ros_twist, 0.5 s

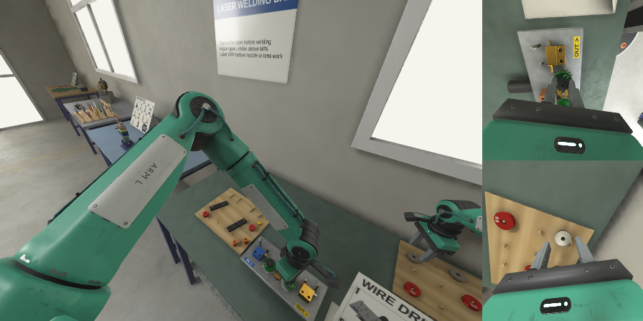R 650 -513 65, 0 1 -100, 100 5 0, 51. L 420 -59 90, -1 0 -100, -76 65 1, 22. Base. Camera 143 20 689, 81 22 -55, 26 -96 0

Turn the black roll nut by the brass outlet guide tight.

right_twist: {linear: {x: 0.000, y: 0.000, z: 0.000}, angular: {x: 0.00, y: 0.00, z: 0.00}}
right_gripper: {position: 0.051}
left_twist: {linear: {x: 0.000, y: -0.001, z: 0.000}, angular: {x: -0.02, y: -0.01, z: -1.94}}
left_gripper: {position: 0.013}
cmd_vel: {linear: {x: 0.000, y: 0.000}, angular: {z: 0.000}}
